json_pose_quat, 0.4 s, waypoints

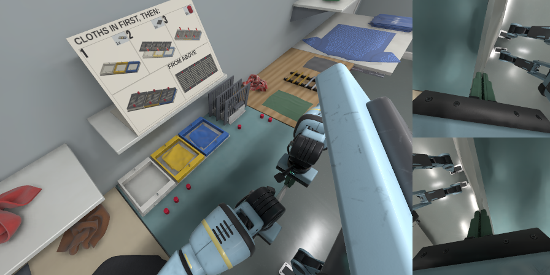R 318 -140 167, -1 0 -100, 100 0 -1, 2. L 317 82 166, -1 2 -100, -100 0 1, 2. Base. Camera 281 257 821, 50 -42 -76, -72 -69 -9
{"right": {"position": [0.318, -0.140, 0.167], "rotation": [0.002, -0.708, -0.706, 0.005], "gripper": 0.002}, "left": {"position": [0.317, 0.082, 0.166], "rotation": [0.004, -0.707, 0.707, 0.009], "gripper": 0.002}, "base": [0.000, 0.000, 0.000]}

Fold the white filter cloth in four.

{"right": {"position": [0.315, -0.139, 0.167], "rotation": [0.003, -0.708, -0.706, 0.006], "gripper": 0.001}, "left": {"position": [0.314, 0.081, 0.166], "gripper": 0.001}}
